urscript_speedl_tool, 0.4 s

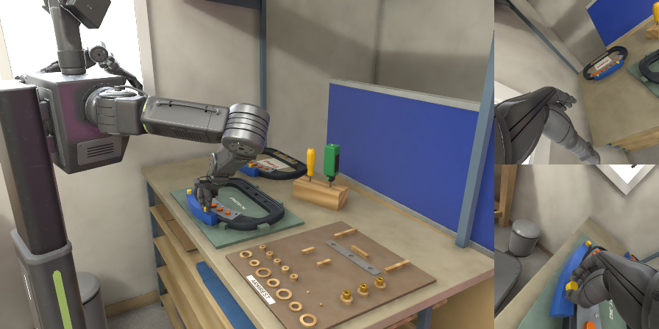R -143 540 1126, -6 100 -1, -44 -2 90, 10, tips 13 27 104, 20 50 105, 5 50 105, -8 36 47, -18 35 43. L -476 241 1553, 1 100 0, -75 0 -66, 81, tips 13 10 103, 18 -89 104, 3 -90 105, -11 -90 102, -24 -88 86. Base. Camera 609, -1 33 94, 100 2 0

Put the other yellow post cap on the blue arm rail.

speedl(in_tool([0.000, 0.000, 0.000, 0.00, 0.00, 0.00]), a=5) # right
rq_move(211) # right
set_thumb([-0.001, -0.030, 0.009]) # right
set_index([0.003, 0.019, 0.005]) # right
set_middle([0.000, 0.016, 0.006]) # right
set_ring([0.000, 0.000, 0.000]) # right
set_little([0.000, 0.000, 0.000]) # right
speedl(in_tool([0.000, 0.000, 0.000, 0.00, 0.00, 0.00]), a=5) # left
rq_move(0) # left
set_thumb([0.000, 0.000, 0.000]) # left
set_index([0.000, 0.000, 0.000]) # left
set_middle([0.000, 0.000, 0.000]) # left
set_ring([0.000, 0.000, 0.000]) # left
set_little([0.000, 0.000, 0.000]) # left
set_base([0.000, 0.000, 0.000])
